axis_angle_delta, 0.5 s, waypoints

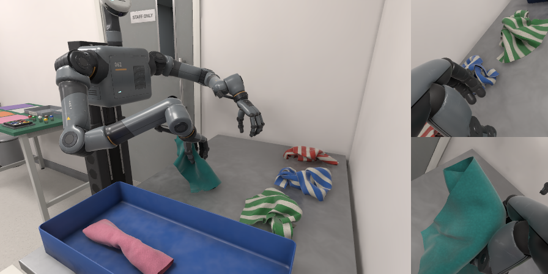R 499 -76 896, 1 7 -100, -1 100 7, 6, tips 18 36 122, 24 53 121, 6 64 125, -14 63 121. L 634 141 969, 1 0 -100, -93 38 -1, 44, tips 17 -16 124, 26 -77 124, 6 -77 125, -15 -77 121. Base. Camera 920 -754 1260, -45 83 -32, 88 48 0

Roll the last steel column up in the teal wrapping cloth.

right position: -1.6 0.0 -2.3; rotation: -0.99 -0.11 -0.02 1.4; gripper: 0.0; thumb: 0.3 3.0 -1.4; index: -0.1 -1.0 -0.5; middle: 0.0 -1.1 -0.5; ring: 0.1 -0.4 -0.1
left position: 0.0 0.0 0.0; thumb: 0.0 0.0 0.0; index: 0.0 0.0 0.0; middle: 0.0 0.0 0.0; ring: 0.0 0.0 0.0
base: 0.0 0.0 0.0
